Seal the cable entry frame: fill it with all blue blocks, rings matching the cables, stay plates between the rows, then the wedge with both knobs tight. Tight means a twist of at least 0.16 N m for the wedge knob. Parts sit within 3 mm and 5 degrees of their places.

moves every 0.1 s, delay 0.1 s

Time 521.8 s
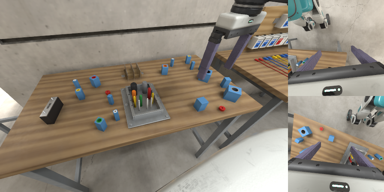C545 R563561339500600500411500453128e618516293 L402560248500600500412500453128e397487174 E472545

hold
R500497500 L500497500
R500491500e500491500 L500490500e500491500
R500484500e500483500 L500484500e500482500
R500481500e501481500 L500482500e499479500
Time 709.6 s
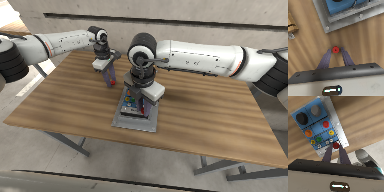C552 R499606311500600500574500433026e573542296 L453624370500600500468500405040e418541305 E505552

hold
hold
hold
R501498500 L500500500500497500490
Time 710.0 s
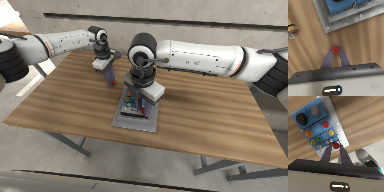C552 R499606311500600500573500432032e573542296 L453624370500600500468500405027e418541305 E505552

R503486500 L500500500500481500490
R508475499 L500500500500463500490
R524480497 L500500500500455500500
R541491495 L500500500500454500500
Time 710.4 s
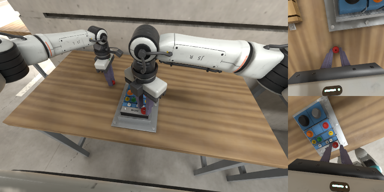C552 R502599311500600500573500432032e578539295 L453624370500600500505500400027e418541305 E505552

R549497495500500500500 L500500500500454500500
R549499495 L500500500500454500500
R549500495 L500500500500453500500
R549500495 L500497500500455500500
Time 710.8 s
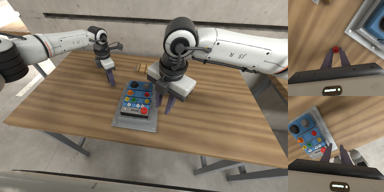C552 R520598309500600501573501432032e593539290 L453624370500600500561500421027e418541305 E505552

R549501494 L502483497500467500500
R547502495 L504469492500479500500
R540503496 L508465483500483500500e487476496
R530505497 L512469474499483500500e485477494
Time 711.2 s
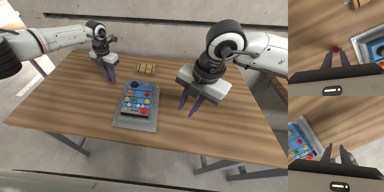C552 R542598307499600501573501432032e611540278 L454617368500600500592500461027e415537305 E505552

R516504498 L515476468499482500500e485481493
R505502499 L517482465499481500500
L518487462499481500500
L519489461499482500500
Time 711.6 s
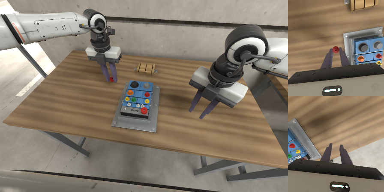C552 R550600306500600500573500432032e617540272 L461605353500600501600500490027e407527301 E505552

L520492461499482500500
L520494461499481500500
L520497460499481500500
L519498460499481500500
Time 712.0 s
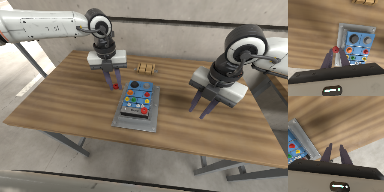C552 R550600306500600500573500432032e617540272 L470602336500600500598500518027e405524299 E505552

L519499460499481500500
L519499462499482500500e506491501
L517499467500484500500
L513500474500488499500
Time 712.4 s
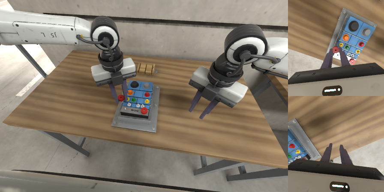C552 R550600306500600500573500432032e617540272 L478601319500600500590500543027e408520300 E505552

L507501486499493499500
L502500496
hold
hold
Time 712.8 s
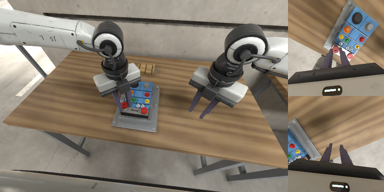C552 R550600306500600500573500432032e617540272 L481602314500600500586500551027e408520300 E505552

hold
L500500500
L500502500
L501504501
L501506501501500501500
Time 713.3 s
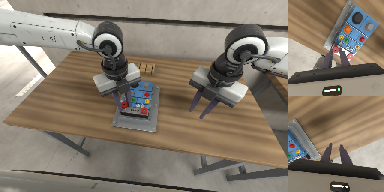C552 R550600306500600500573500432032e617540272 L481602314500600500586500551027e408520300 E505552

L500507500
L500506499500500500500
hold
hold
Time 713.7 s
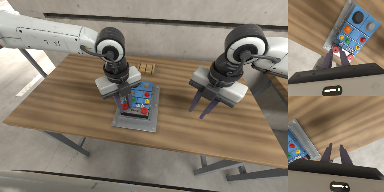C552 R550600306500600500573500432032e617540272 L481605314500600500586500551027e409521300 E505552

hold
L500503500
L499506500500504500500
L499504500500523500500
L498501500500543500500
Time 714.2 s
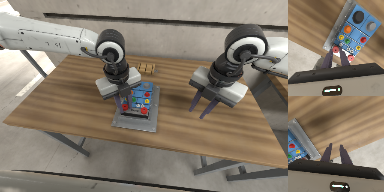C552 R550600306500600500573500432032e617540272 L481606314500600500587500549027e409522301 E505552

L498501500500553500500
L498500500500555500500e497501499
L498500501500555500500
L499500501500555500500
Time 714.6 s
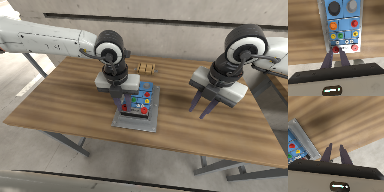C552 R550600306500600500573500432032e617540272 L480606314500600500595500470027e408524300 E505552

L499500501500555500500
L499500501500555500500e500501500
L500500502500555500500
L501500502500551500510
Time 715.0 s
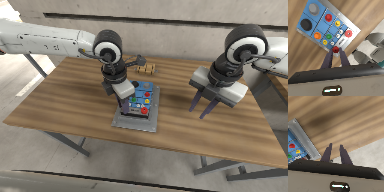C552 R550600306500600500573500432032e617540272 L479606315500600500542500409027e407525300 E505552

L501500501500534500504
hold
R501500500 L501500499500483500500
L502500498500458500500
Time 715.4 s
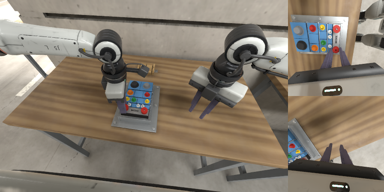C552 R550600306500600500573500432032e617540272 L479606315500600500506500400034e407526300 E505552

L501500498500447500500e502495500
L501500498501445500500
L501500498500445500500
L502500499500445500500
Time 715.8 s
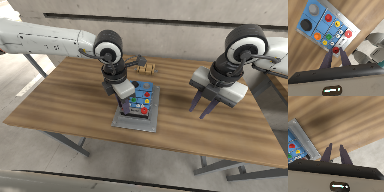C552 R550600306500600500573500432032e617540272 L480606314500600500568500426031e407525300 E505552

L502500500500445500500e504496501
L502500500500445500500
L502500500500445500500
L502500500500449500488e503495500
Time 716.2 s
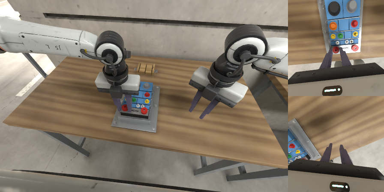C552 R550600306500600500573500432032e617540272 L481606314500600500599500510031e408524301 E505552

L501500501500466500500
hold
L499500500500517500500
L499500499500542500500
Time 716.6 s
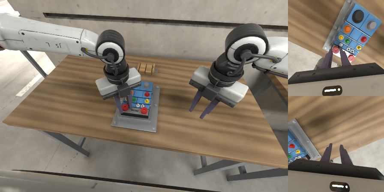C552 R550600306500600500573500432032e617540272 L481606314500600500589500546026e409522301 E505552

L498500499500553500500
L498500500500555500492e496501499
L498500500500555500500
L498500501500555500500
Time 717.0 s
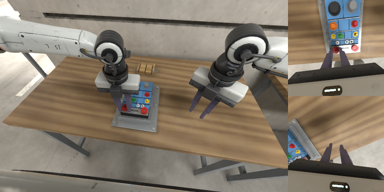C552 R550600306500600500573500432032e617540272 L480606314500600500598500480026e408524300 E505552

L498500501500555500500
L499500501500555500500
L499500502500555500500e500501500
L499500502500551500510
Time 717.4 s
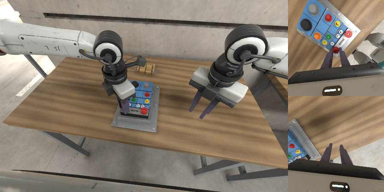C552 R550600306500600500573500432032e617540272 L479606314500600500552500414026e407526300 E505552

L500500501500535500505
L500500500500513500500
L500500499500483500500
L500499499500458500500
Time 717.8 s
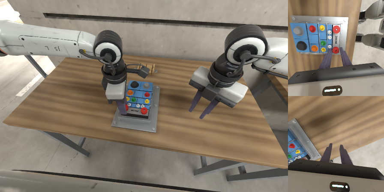C552 R550600306500600500573500432032e617540272 L479606315500600500506500400031e407526300 E505552

L501499499500447500500e502495500
L502500498500445500500
L502500498500445500500
L501500499500445500500
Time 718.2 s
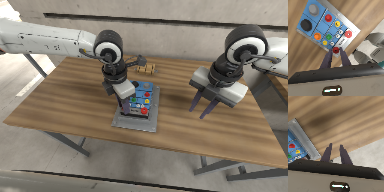C552 R550600306500600500573500432032e617540272 L480606314500600500575500434031e408525300 E505552

L501500499500445500500e502495500
L502501500500445500500
L503500500500445500500
L502500500500449500488
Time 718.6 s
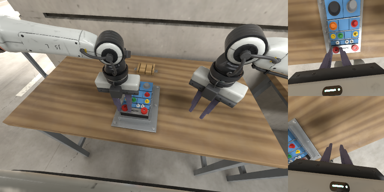C552 R550600306500600500573500432032e617540272 L481606314500600500599500510031e409523301 E505552

L501500500500465500500
L500500500500484500500
L500500500500495500500
hold
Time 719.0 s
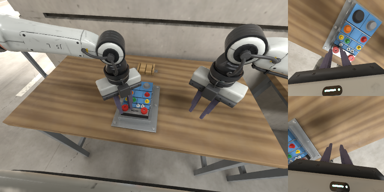C552 R550600306500600500573500432032e617540272 L481606314500600500586500551026e409523301 E505552

hold
L500500500500500500492
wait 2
L499500500500523500500e499497499
L498500500500546500500
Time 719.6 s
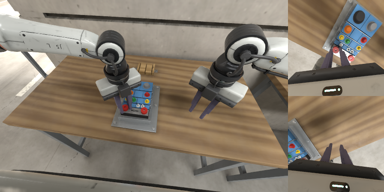C552 R550600306500600500573500432032e617540272 L481606314500600500592500539026e409522301 E505552

L498500500500554500500
L498500500500554500500
L498500501500555500500
L498500501500555500500e499503500
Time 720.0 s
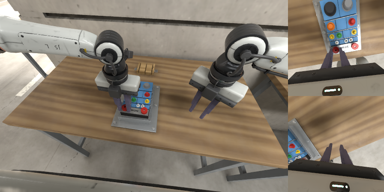C552 R550600306500600500573500432032e617540272 L480606314500600500595500470026e408524300 E505552

L499500501500555500500
L499500501500555500500
L499500501500555500500e500502500
L500500502500551500510
